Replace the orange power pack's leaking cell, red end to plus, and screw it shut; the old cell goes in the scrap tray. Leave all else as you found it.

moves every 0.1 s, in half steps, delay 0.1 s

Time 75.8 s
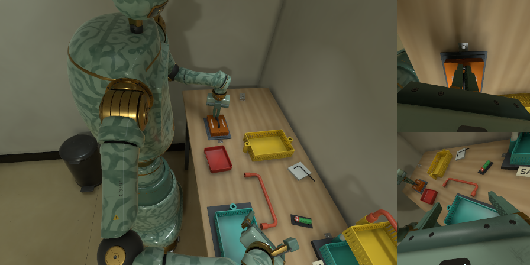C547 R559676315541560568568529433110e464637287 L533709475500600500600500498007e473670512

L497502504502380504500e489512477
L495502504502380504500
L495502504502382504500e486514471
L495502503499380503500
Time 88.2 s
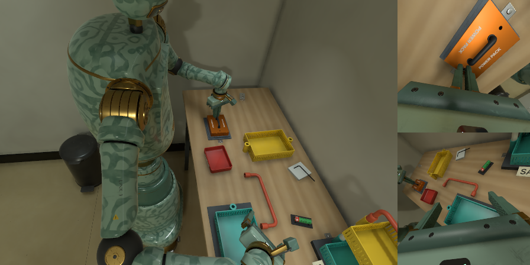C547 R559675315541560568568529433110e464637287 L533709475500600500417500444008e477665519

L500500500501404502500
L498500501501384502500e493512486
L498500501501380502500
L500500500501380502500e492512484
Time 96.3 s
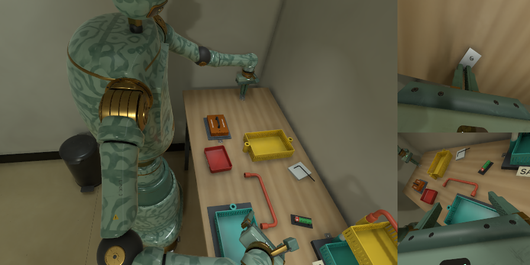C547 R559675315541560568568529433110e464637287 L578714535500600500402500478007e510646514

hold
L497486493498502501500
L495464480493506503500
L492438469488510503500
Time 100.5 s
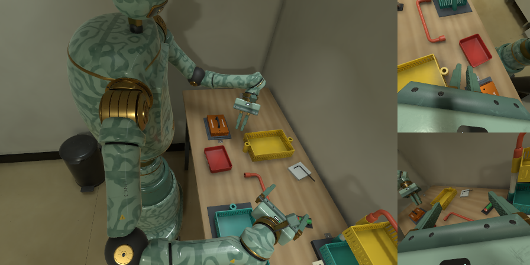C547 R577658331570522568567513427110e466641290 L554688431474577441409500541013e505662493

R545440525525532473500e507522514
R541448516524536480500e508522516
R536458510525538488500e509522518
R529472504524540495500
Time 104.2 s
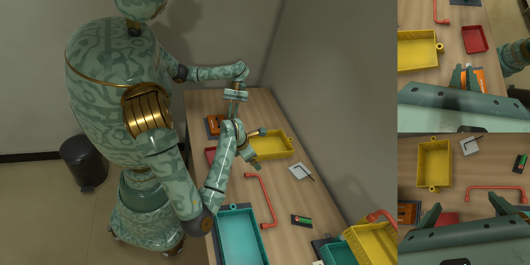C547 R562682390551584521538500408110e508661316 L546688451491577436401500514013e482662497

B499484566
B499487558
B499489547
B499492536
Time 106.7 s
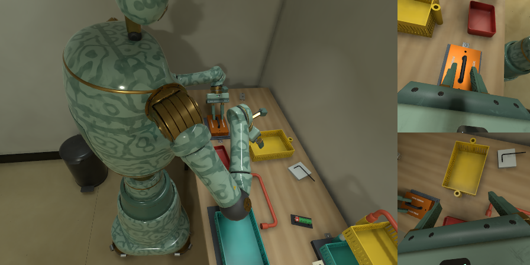C547 R565682413543584534562500421110e533661327 L534705462508576436401500487032e459667486

L500512491
hold
hold
L498498501500500500468
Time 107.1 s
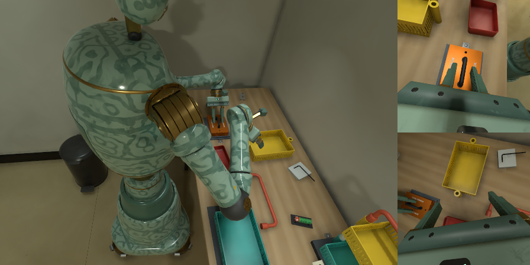C547 R565682413543584534562500421110e533661327 L534708461508576436401500487032e459668484

hold
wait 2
L500498500
L500488500
R497500504 L500472500
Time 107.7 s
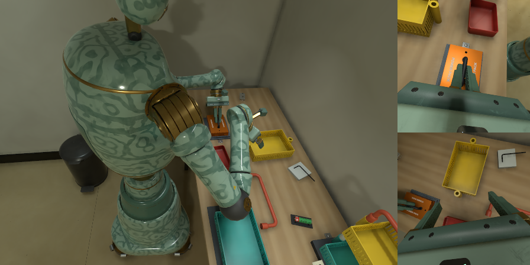C547 R565682413543584534562500421110e533661327 L534708461508576436401500487009e459668484

R487502519499504507500 L499446503
R475508541498510514500 L498430510
R462512565494516520500 L494438543e501480539
R453514578493520523500 L489458574e499476545
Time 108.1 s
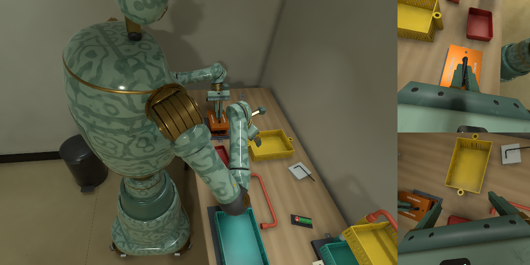C547 R562683417540586532559503419110e533663334 L534698461509577437401500487009e458666488

R447514585491520524500 L487476595e496474548
R448514582491520524500 L488488601e496472548
R450514581491522524500 L486492602e499470545
R448514582491522522500 L486494602e501468539
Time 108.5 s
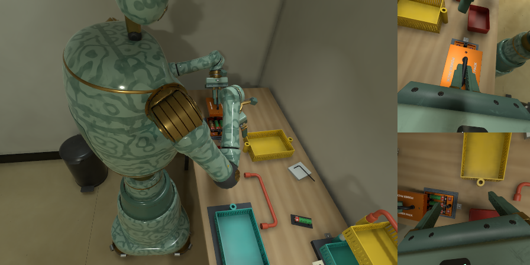C547 R552686435527594521545507411110e530669360 L532692480508576436401500487009e458660498

R446516581491522522500e484482596 L486494602e506466537
R448520578490522520475e506468579 L487496595
R457538567490522520500e501470568 L490496578502500499500
R462554556490522520466 L492496557
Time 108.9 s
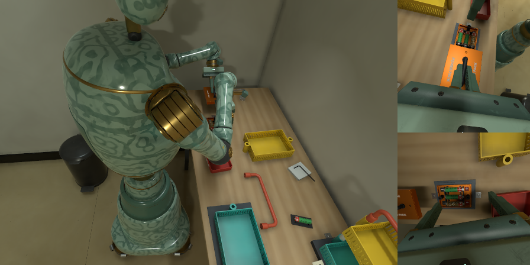C547 R540690453513599509528505404103e527665382 L529691502508576436401500487009e459653506

R470556539491520518500 L495498531
R482544522493514512500
R494526510496508506500
hold
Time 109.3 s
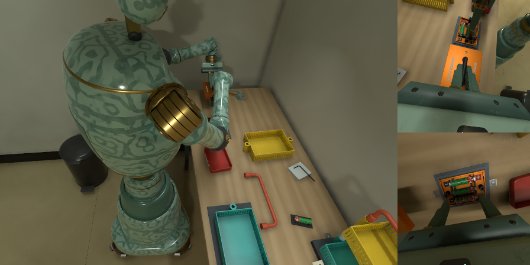C547 R534701462501600500514500401069e523662392 L528690511508577436401500487009e461649509

R499500498 L499498498
hold
hold
hold
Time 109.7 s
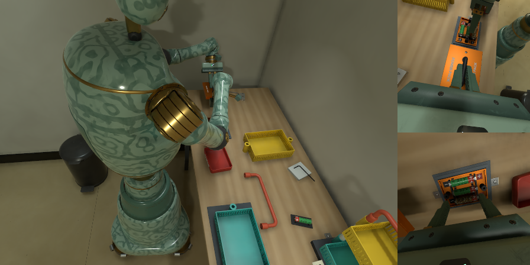C547 R534702462501600500513500401069e523662392 L528690510508577436401500487009e461649509

R485514496501500502500
R472530491
R473536491
R480536492
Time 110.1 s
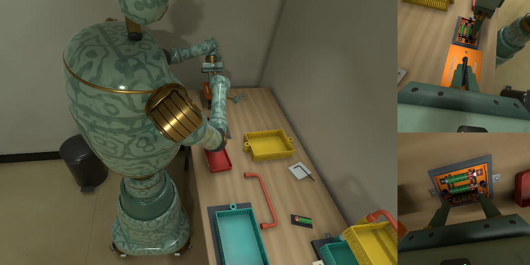C547 R530707461500600500513500401069e522663391 L528690510508577436401500487009e461649509

R491532495
R496524497
R497512499
hold
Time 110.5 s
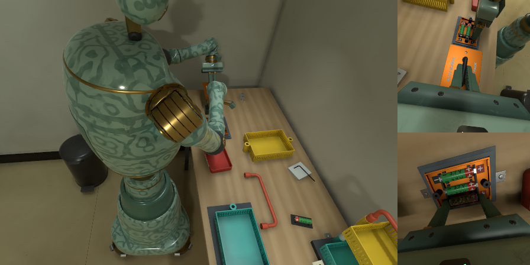C547 R528713461500600500513500401069e521665389 L528690510508577436401500487009e461649509

hold
R500498500500500500460
R500498500500500500460
R500500500500500500460
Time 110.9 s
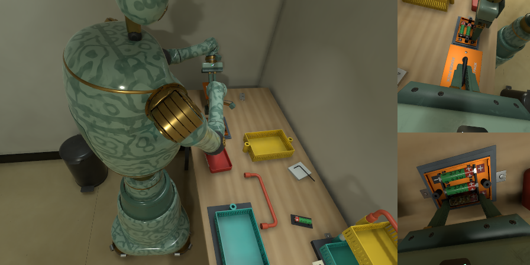C547 R528713461500600500513500401064e520665389 L528690510508577436401500487009e461649509

R500500500500500500490
R500500500500500500490
R500500500500500500490
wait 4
R500500496
R500502491
R501510493
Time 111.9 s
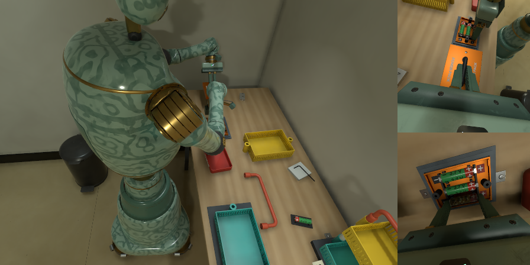C547 R529713460500600500513500401064e521665389 L528690510508577436401500487009e461649509

R499520494500500500500
R499520494507500501500
R499518494512500503500
R499516494520500504500
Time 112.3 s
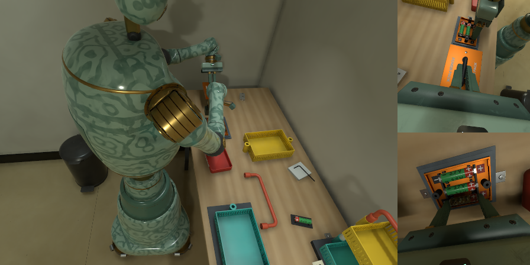C547 R529713460500600502513502401064e521665388 L527690510508577436401500487009e461649509

R499514494524500504500
R499516494522500505500
R499516494520500504500
R499516494520500504500
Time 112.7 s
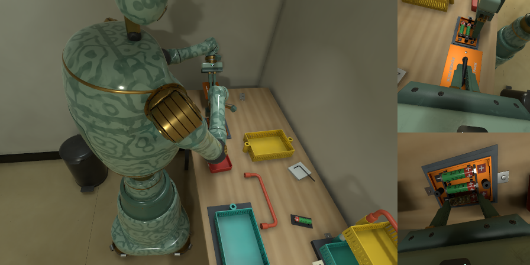C547 R529712460498599515513515402064e522668381 L527690510508577436401500487009e461649509

R499514494517500503500
R499508494
R499498494
R498492496493502499500
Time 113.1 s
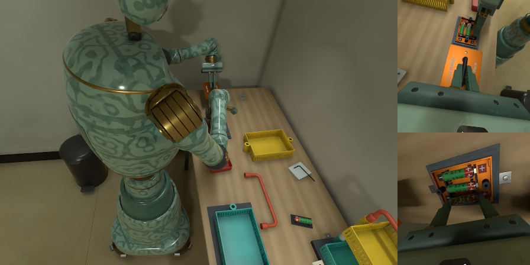C547 R529711460497597524513524404064e523669376 L528690510508577436401500487009e461649509

R499486498486500498500
R499482503477500498500
R500482504471500496500
R500486504476500496500
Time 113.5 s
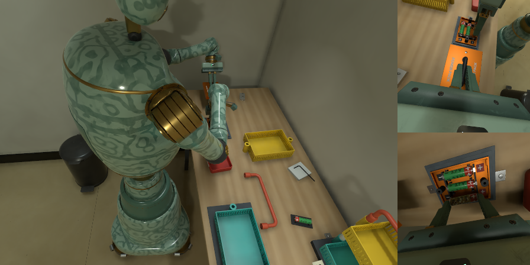C547 R528708460498599511513511401064e523667381 L528690510508577436401500487009e461649509

R500490504483500497500
R498494501490500498500
R500496500 L499498498
hold
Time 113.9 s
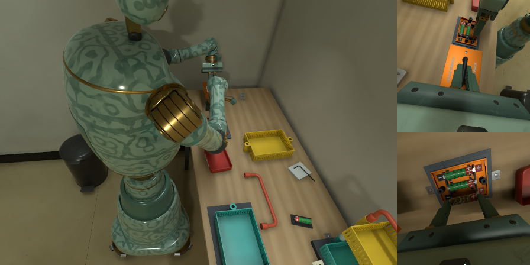C547 R528707461500600500513500401064e522664389 L528690510508577436401500487009e461649509

hold
hold
R499472489503498492500
R501444475505498482500e493514481
R503432450505498473500e509514463
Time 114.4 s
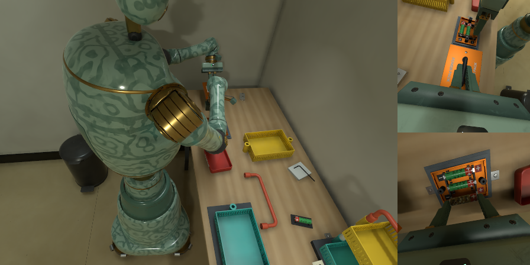C547 R529705460502600501513500401064e522664389 L528690510508577436401500487009e461649509

R502436430505496469500e549500444
R497458410507494468500e579484425
R495484396505496469500e588470416
R494498390502496468500e585458422
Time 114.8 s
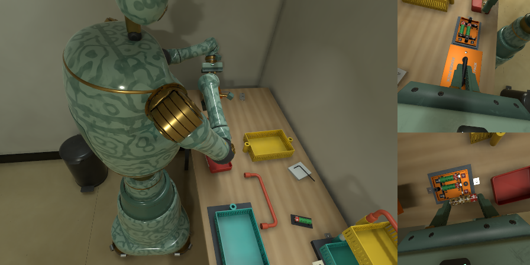C547 R529692446524597507517503401064e531665377 L528690510508577436401500487009e461649509

R494500394503496470500e576450435
R497502424501498479500e547464460
R500502467
hold
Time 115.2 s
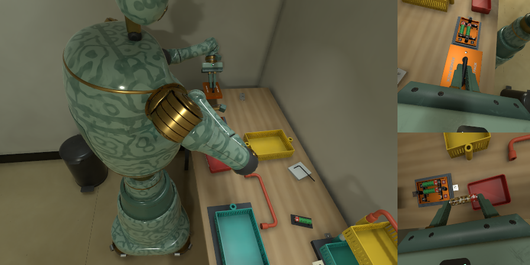C547 R528691426544589511520502402064e545657363 L528690510508577436401500487009e461649509

hold
hold
hold
hold
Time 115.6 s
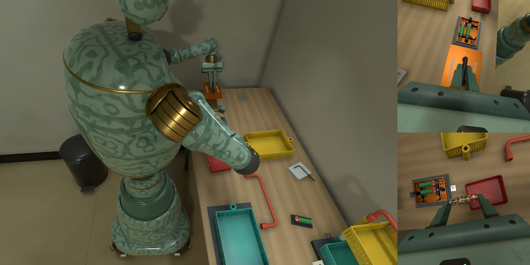C547 R528692425544589510519501402064e546656363 L528690510508577436401500487009e461649509

hold
Re512488506
Re521474512
R498500496e525470510
R505512482499494498500e519478484
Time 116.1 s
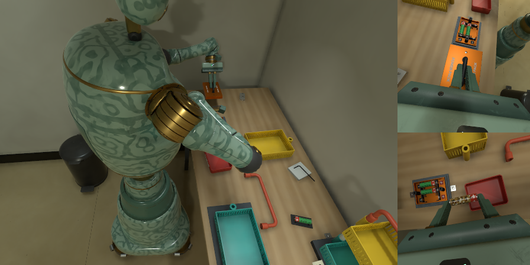C547 R528692425544589510519501402064e548653364 L528690510508577436401500487009e461649509

R513526463500484496500e512494446
R521536446500476496500
R523544436500474496500
R523548441502474495500
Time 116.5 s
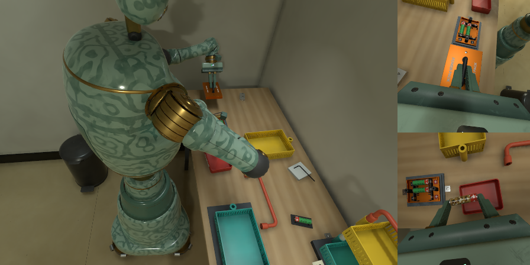C547 R530697418545588514529501404064e551651354 L528690510508577436401500487009e461649509

R518552449502478495500
R510552469501486497500
R505552487
R501544497
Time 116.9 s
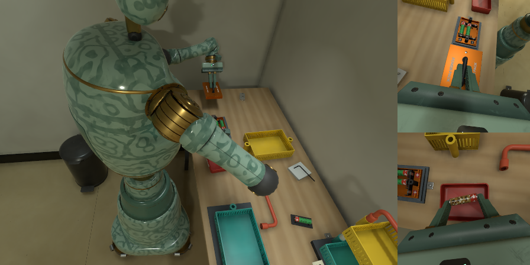C547 R534708408545586522544500410064e552647339 L528690510508577436401500487009e461649509

R499534498500500500500
R497520499
hold
hold
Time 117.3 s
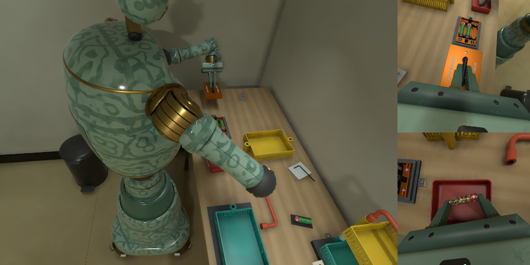C547 R535715407546586523544500410064e551648339 L528690510508577436401500487009e461649509

R498504501499500503512
hold
hold
hold
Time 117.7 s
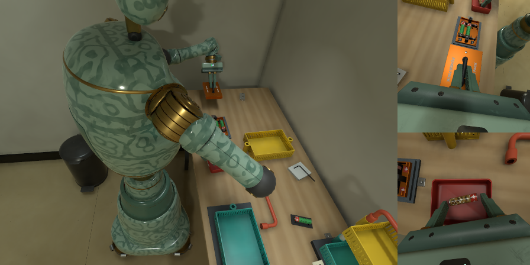C547 R535716407545586523544500410076e551649339 L528690510508577436401500487009e461649509

R499496498
R499486498
R499472498
R504460489500512504500
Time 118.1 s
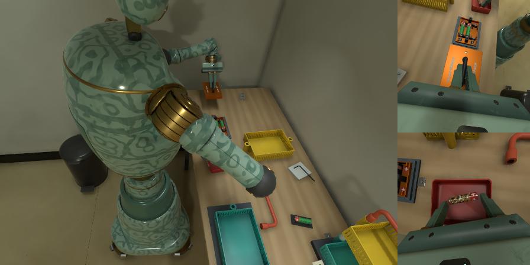C547 R535715407545586523545500410076e551648339 L528690510508577436401500487009e461649509

R511452477501526511500
R522440463503540516500e514466465
R532430451505550520500
R549440444503556521500
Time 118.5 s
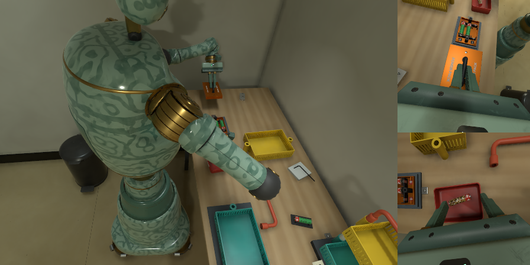C547 R537704403542589516528504404076e553644334 L528690510508577436401500487009e461649509

R564460439500556520500
R577478439499558516500
R583494441498558514500
R584500440497560512500
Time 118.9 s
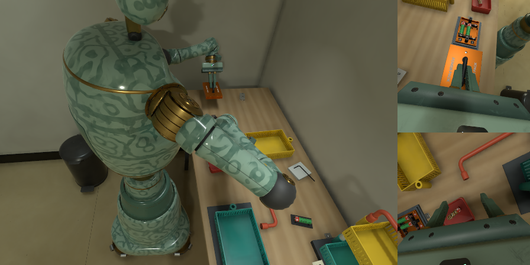C547 R550695390532595502486507401076e555631322 L528690510508577436401500487009e461649509

R584500440494560512500
R585500442494558510500
R583500443492558506500
R584500440490560502500
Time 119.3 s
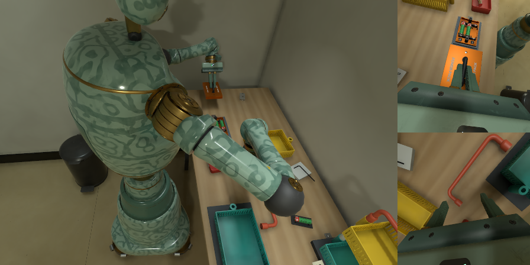C547 R569695378521597487444501417076e554624315 L528690510508577436401500487009e461649509

R585498442489558501500
R585498442487558500500
R583498443486558498500
R581500442485558496500
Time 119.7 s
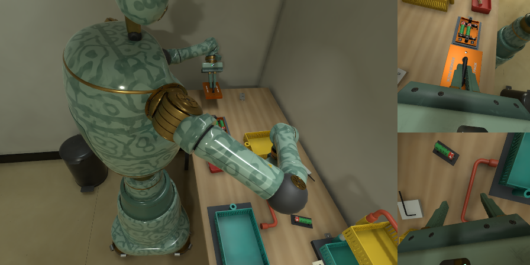C547 R587694365509596473414494450076e555622316 L528690510508577436401500487009e461649509

R581502442483556493500
R575516440480554492500
R568532439478554491503
R553536448480548490500
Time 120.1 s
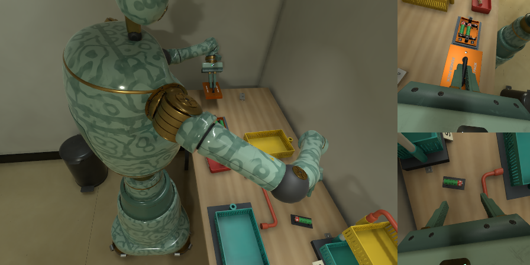C547 R605696352497592460401494492076e559623324 L528690510508577437401500487009e461649509

R537532460482536491500
R517520476489520492500
R505506491496506495500
hold
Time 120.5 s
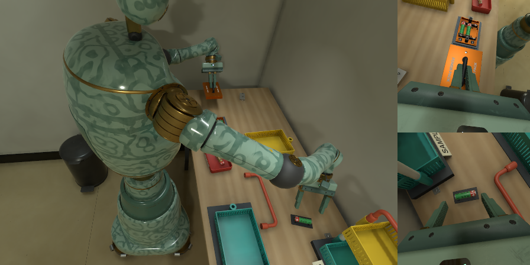C547 R613703344489587452402499521079e561628335 L528690510508577436401500487009e461649509

R500500500
hold
hold
hold
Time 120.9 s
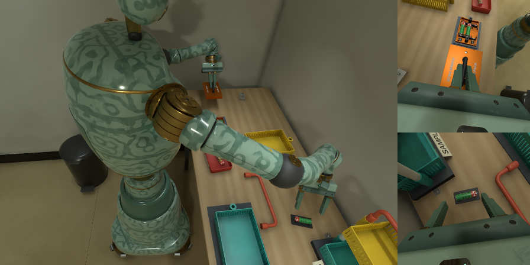C547 R613703343490587451402500521079e561628335 L528690510508577436401500487009e461649509

R495520498
R490540494
R491544491500498500500
R495536489
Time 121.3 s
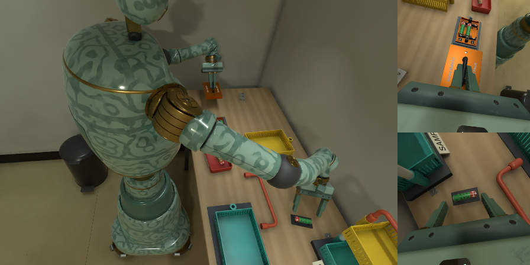C547 R612708342490587451402500521079e561630336 L528690510508577436401500487009e461649509

R495530489
R497524488
R498512492
hold
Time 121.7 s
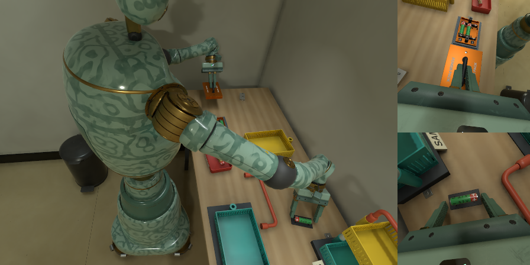C547 R612714340490587451402500520079e560634338 L528690510508577436401500487009e461649509

hold
hold
R500498500500500500460
R500498500500500500460
R498500501500500500460
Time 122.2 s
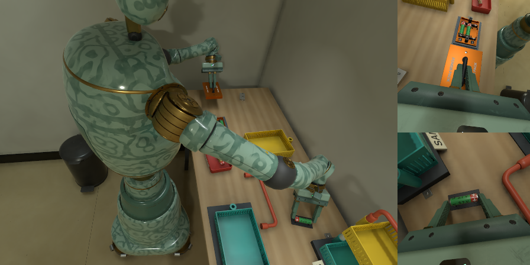C547 R612714340490587451402500520064e560634338 L528690510508577436401500487009e461649509

R498500501500500500490
R498500501500500500490
R499500498500500500490
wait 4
R500492500
R497484504
R491470518504492505500e507476481
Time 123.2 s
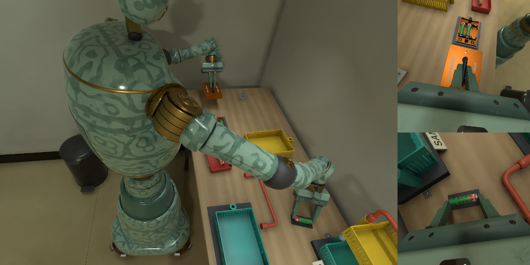C547 R612714340490587451402500520064e560634337 L528690510508577436401500487009e461649509

R482458537507482510500
R475442554510476513500
R468432568513470514500
R461436576514466515500
